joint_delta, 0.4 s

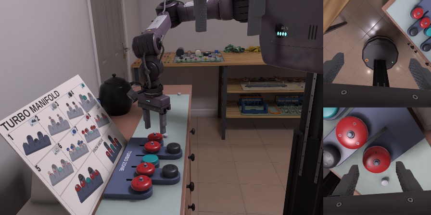R joints 81 67 -100 109 -74 -9 116, 415 -314 74, 1 0 -100, 25 -97 0, 62. L joints 147 9 -130 83 -75 59 150, 506 86 435, 0 0 -100, 0 -100 0, 110. Torso joints 873. Camera 861 425 475, -51 -79 -35, -83 56 -5

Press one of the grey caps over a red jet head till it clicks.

R492615507598495486475467 L499499499498500501499500
